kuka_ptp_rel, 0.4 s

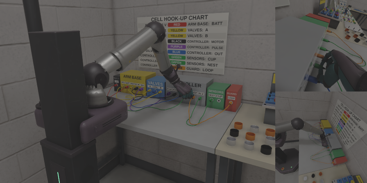R joints 19 64 28 72 101 -53 -33, 711 -121 48, 39 9 -92, -5 -99 -12, 2, tips 17 34 106, 19 57 108, 7 45 63, -10 43 56, -22 42 51. Torso joints 697. Base. Camera -543 -619 509, 79 54 -29, 56 -83 -4

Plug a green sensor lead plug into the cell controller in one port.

PTP_REL {A1 0.28, A2 -1.77, A3 -1.16, A4 3.84, A5 -2.91, A6 2.85, A7 4.62}
GRIP(9.8)
SET_thumb({thumb_x -2.0, thumb_y -14.2, thumb_z 4.0})
SET_index({index_x -2.2, index_y 16.2, index_z 6.0})
